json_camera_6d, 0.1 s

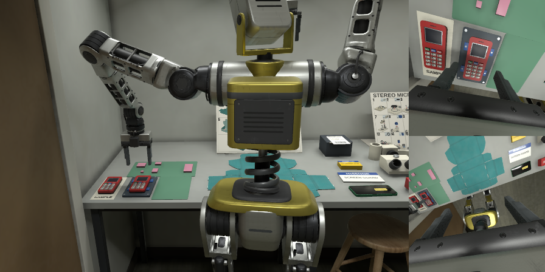R 258 -341 1131, 3 95 31, 98 3 -17, 110. L -257 102 1280, 3 95 31, 100 -2 -5, 74. Base. Camera 589, -3 -95 -31
{"right": {"position": [0.258, -0.341, 1.131], "rotation": [0.172, -0.311, 0.935, 0.985, 0.027, -0.172], "gripper": 0.110}, "left": {"position": [-0.257, 0.102, 1.280], "rotation": [0.041, -0.311, 0.950, 0.999, -0.017, -0.049], "gripper": 0.074}, "base": [0.000, 0.000, 0.000]}

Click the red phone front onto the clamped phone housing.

{"done": true}
